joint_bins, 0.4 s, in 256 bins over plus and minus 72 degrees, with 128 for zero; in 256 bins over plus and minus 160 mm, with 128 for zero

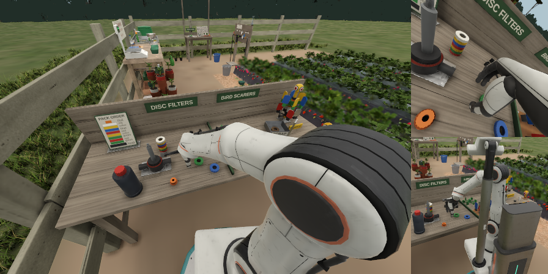R joints -30 -1 131 -55 22 61, 523 222 48, 3 1 -100, 99 11 3, 64, tips 21 23 177, 33 109 179, 9 109 178, -14 57 94, -30 56 84. Torso joints 378. Base. Camera 24 152 671, 73 -4 -68, -6 -100 0

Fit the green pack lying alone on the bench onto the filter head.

139 123 134 129 127 126 121 128 128 128 128 128 128 128 128 128 128 128 128 128 128 128 128 128 128 128
